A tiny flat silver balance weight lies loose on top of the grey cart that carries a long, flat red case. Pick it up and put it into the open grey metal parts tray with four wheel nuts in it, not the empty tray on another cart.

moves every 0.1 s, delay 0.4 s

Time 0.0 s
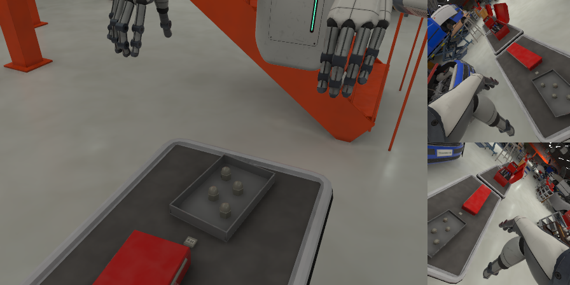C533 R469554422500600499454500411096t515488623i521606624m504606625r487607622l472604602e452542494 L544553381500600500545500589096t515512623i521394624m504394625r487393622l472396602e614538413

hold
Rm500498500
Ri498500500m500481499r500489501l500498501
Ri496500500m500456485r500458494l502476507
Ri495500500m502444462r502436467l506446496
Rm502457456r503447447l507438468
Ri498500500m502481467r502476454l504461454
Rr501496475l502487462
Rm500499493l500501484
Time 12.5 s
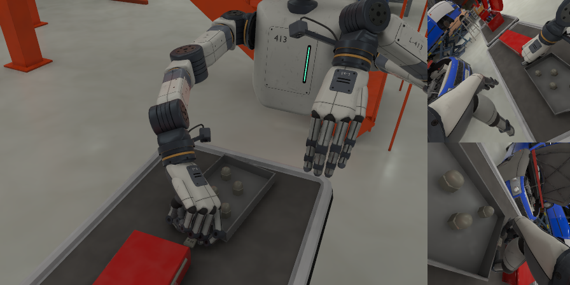C533 R486626364471589465577500436022t517521606i517572607m506544574r490541566l478539560e484582460 L544588381500600500545500589096t515512623i521394624m504394625r487393622l472396602e614573413

hold
hold
hold
hold
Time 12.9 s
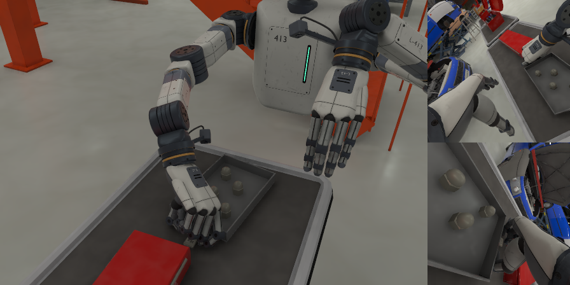C533 R486627364471589465577500436022t517521606i517572607m506544574r490541566l478539560e484582460 L544588381500600500545500589096t515512623i521394624m504394625r487393622l472396602e614573413

R500500499
R499500497
R499501497i499501501
R499502498
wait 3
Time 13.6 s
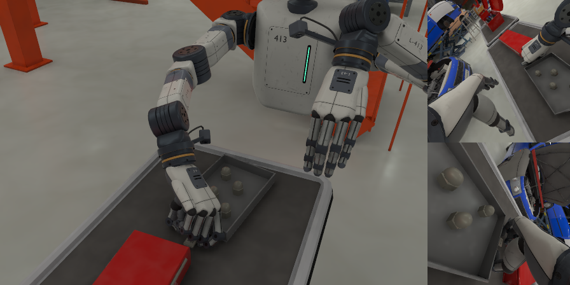C533 R486627364471589465577500436022t517521606i517572607m506544574r490541566l478539560e486582459 L544588381500600500545500589096t515512623i521394624m504394625r487393622l472396602e614573413

Rt500505500i500496501
hold
Ri501495500
Rt501503500i501495500
Ri501495500
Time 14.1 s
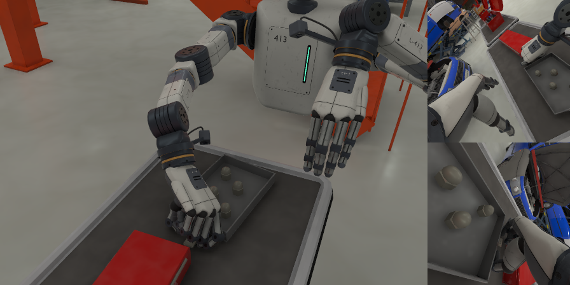C533 R486627363471589465577500436022t517521606i517572607m506544574r490541566l478539560e487582459 L544588381500600500545500589096t515512623i521394624m504394625r487393622l472396602e614573413

R499503501t500497500i500495500
Ri500495500
Ri500495500
Rm500500501
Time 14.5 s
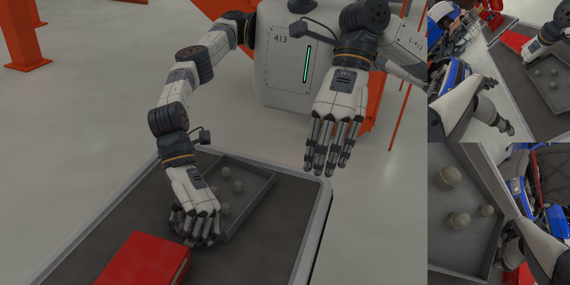C533 R486627363471589465577500436014t517526606i518567607m506544574r490541566l478539560e487582459 L544588381500600500545500589096t515512623i521394624m504394625r487393622l472396602e614573413

Ri501496501
Ri500496501
Ri500496501
Ri500496501
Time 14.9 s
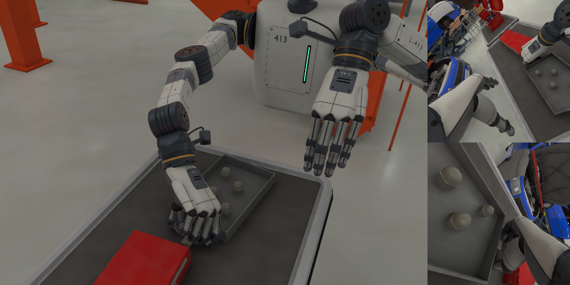C533 R486627363471589465577500436015t517523606i518562607m506544574r490541566l478539560e487582459 L544588381500600500545500589096t515512623i521394624m504394625r487393622l472396602e614573413

Ri501496501
Ri501495500
Ri500495500
Rt500502500i500499500
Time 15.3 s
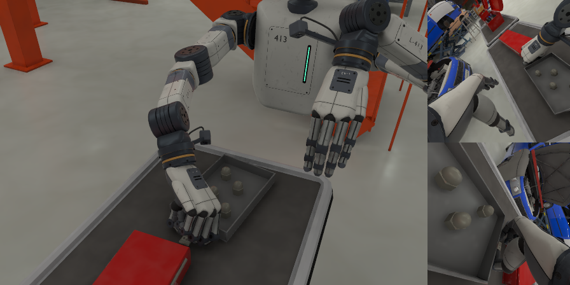C533 R486627363471589465577500436013t517523606i518558607m506544574r490541566l478539560e487582459 L545588381500600500545500589096t515512623i521394624m504394625r487393622l472396602e614573413

Rt500505499i500497498m500500498r500500498l501500498
R498501500t501506498m500500497r500500497
R499497500t501506498i501494497l501500497
R500493500t500505498i501492496m500500497r500500497
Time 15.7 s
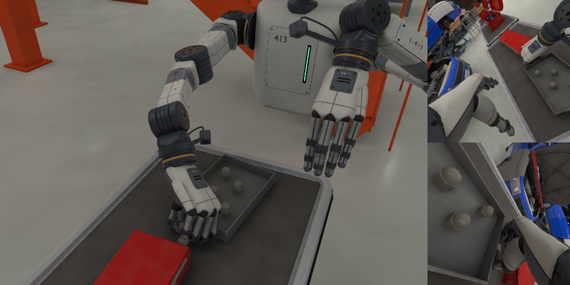C533 R486626363471589465577500436011t517523607i519554608m506544574r490541566l478539560e487582459 L545588381500600500545500589096t515512623i521394624m504394625r487393622l472396602e614573413

R499489500t499505498i502491495m500500497r500500497l500500497
R500488500t499502498i502493496m500500497
R500487500m500500497r500500497l500501498
R500489500m500500497l501501498
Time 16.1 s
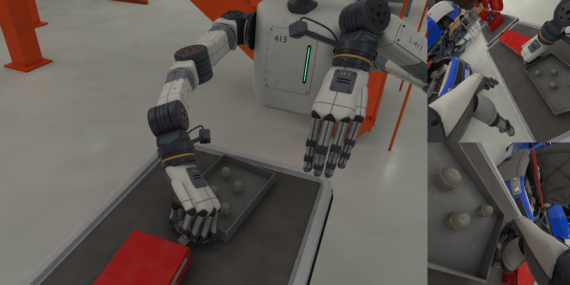C533 R486626363471589465577500436009t518526607i518557609m506544572r490540563l479539557e487582459 L544588381500600500545500589096t515512623i521394624m504394625r487393622l472396602e614574413

R500495500m500500497r500501497l501501498
hold
Rt498502498i500493496m500500497r500501498l500501498
hold
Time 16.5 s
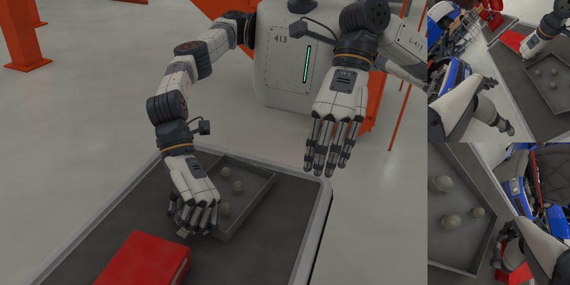C533 R486620363471589465577500436009t518526607i520556609m506544568r490540560l479540554e487579459 L544588381500600500545500589096t515512623i521394624m504394625r487393622l472396602e614573413

R501496502
R503489506m500501499r499501499l499501499
R506485513
R511485522501500499500
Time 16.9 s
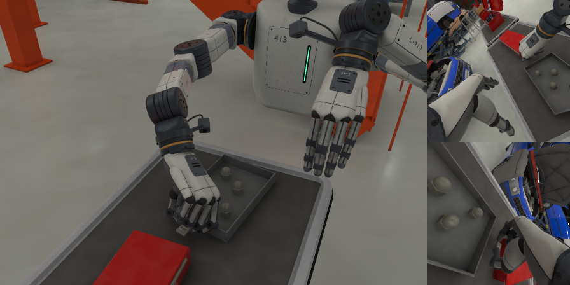C533 R486620363471589465577500436010t517526607i519556609m506544565r490541558l479541552e487578459 L544588381500600500545500589096t515512623i521394624m504394625r487393622l472396602e614573413

R515488529502500498500
R518491533503500497500t500504498i502492496r500501499l501500500
R520494535503500497500t500505497i502491494
R520496536504500497500t500506497i502490494
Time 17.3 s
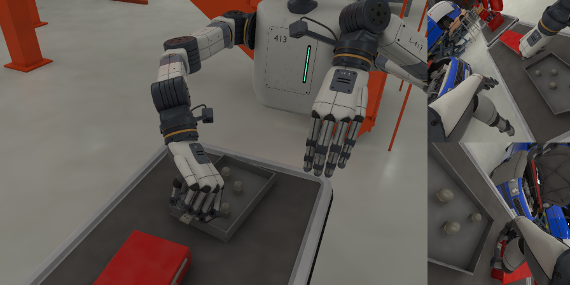C533 R488615368471589465577500436010t517526607i518556609m506545563r490542556l478542551e480577462 L544588381500600500545500589096t515512623i521394624m504394625r487393622l472396602e614573413

R520498536504500496500t499507496i502489493
R520500537504500496500t499508495i502488492
R520504536503500497500i501487492
R520508535503500498500i497489493
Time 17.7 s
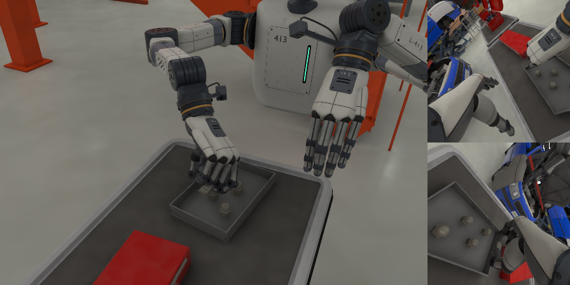C533 R497611382475591468577499436010t518526608i519556609m506545563r490543556l478542551e468574472 L544588381500600500545500589096t515512623i521394624m504394625r487393622l472396602e614574413

R518513531502500498500
R514519525
R509523516i503487492
R504520507t499505495i503488493
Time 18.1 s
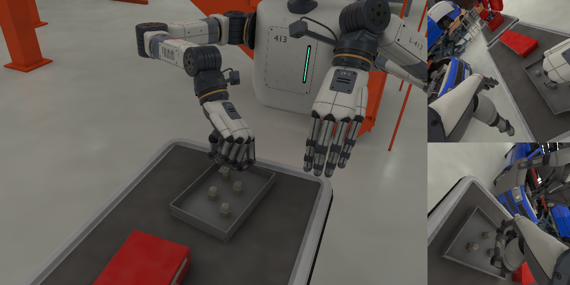C533 R506612398479594472577498436008t517528609i522557609m506545563r490543556l478542551e461573480 L544588381500600500545500589096t515512623i521394624m504394625r487393622l472396602e614574413

R501514502t501507497i502491497
R500507500t501508499
R500502500t500503503i498505505m500499511r500497510l501497509
Rt500503503
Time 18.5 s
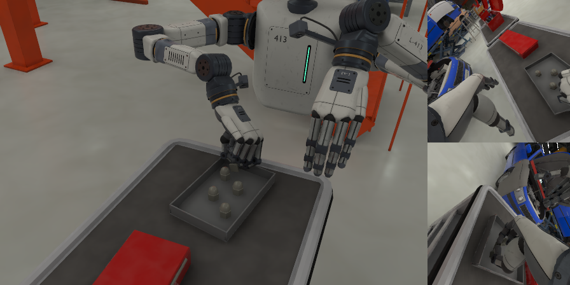C533 R511621408480594473577498436000t517533604i520548604m506545563r490543556l478542551e457576485 L544588381500600500545500589096t515512623i521394624m504394625r487393622l472396602e614573413

Rt500504502i499504502
R500500500500500500500t501504501
Rt501504501
Rt501501499i500499499
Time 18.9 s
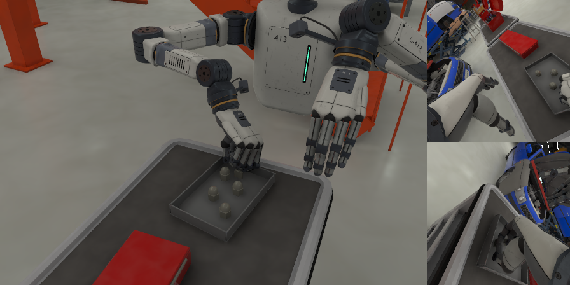C533 R511623408480594473577498436000t517536605i520548606m506543568r490541560l479540555e457578485 L544588381500600500545500589096t515512623i521394624m504394625r487393622l472396602e614573413

Rt501504497i501495497m500500499r500500499l500500499
Rt502508495i502491495m500500497r500500497l500500497
Rt502510494i502490494m500500498r500500498l501500498
R500496500t502507496i502494496m500500498r500500498
